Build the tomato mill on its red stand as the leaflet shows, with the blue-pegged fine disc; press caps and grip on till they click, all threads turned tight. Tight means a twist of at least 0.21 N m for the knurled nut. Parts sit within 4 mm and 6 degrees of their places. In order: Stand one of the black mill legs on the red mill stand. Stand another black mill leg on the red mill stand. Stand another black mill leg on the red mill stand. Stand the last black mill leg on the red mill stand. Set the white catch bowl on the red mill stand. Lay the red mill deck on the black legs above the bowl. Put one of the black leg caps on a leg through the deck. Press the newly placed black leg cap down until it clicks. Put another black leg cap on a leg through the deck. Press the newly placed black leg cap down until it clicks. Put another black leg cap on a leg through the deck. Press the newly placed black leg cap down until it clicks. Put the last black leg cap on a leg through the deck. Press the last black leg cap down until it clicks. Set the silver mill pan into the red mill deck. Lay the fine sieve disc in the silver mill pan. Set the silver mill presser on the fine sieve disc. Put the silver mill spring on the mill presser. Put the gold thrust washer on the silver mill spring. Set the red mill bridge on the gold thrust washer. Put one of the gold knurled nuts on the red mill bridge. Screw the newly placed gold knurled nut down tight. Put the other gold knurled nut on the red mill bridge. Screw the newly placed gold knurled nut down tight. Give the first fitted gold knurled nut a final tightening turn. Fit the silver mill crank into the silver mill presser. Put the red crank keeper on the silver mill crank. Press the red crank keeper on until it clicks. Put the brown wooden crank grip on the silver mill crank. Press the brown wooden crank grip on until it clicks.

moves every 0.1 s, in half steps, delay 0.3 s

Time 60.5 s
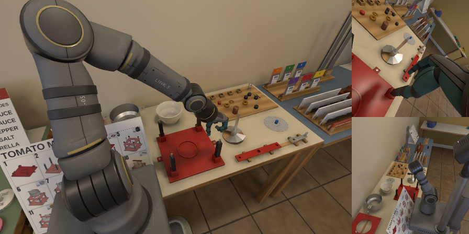C543 R532618351495600499595505530036t512508606i514573607m504540580e453520319

Rm501511500
Rm500505499
R498500506501500503500t500508501i500497501m500497499
R490494524500502506500t500514501i500491501m500490499
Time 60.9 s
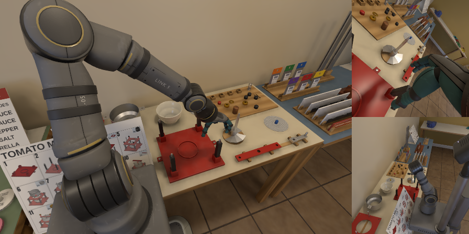C543 R532618351495600499595505530081t512490603i518589604m504586606e453520319

R478488547499506510500t500516501i500489501m500488500
R460478579497510516500t500514500i500488500m500487500
R447472605495512520500t500514500i500489499m500488500e432566557
R440468621494514523500t500507500i500489500m500488500
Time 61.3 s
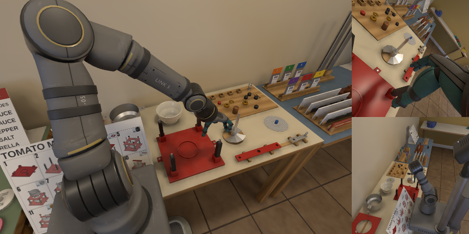C543 R531617353494600500595506529070t512499604i518583606m504582605e452521320

R435470628493514525500t500507500i500489500m500493500
R434476632493514527500t501510499i500495500m500498500
R434488632493514527500t500501500m500498500
R435514628493514527500t500501500i500498500
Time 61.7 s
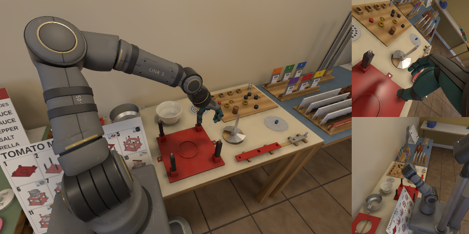C543 R523613369483599498596517523043t512513604i518569605m504567605e442531329

R437540622495514526500t501511498i500489499m500494499
R442570613496514524500t500499500i500498500m500498500
R447588605497512522500t500506500i500496500m500497500
R454596592497510520500t500493501i500504500m500501500e545588549
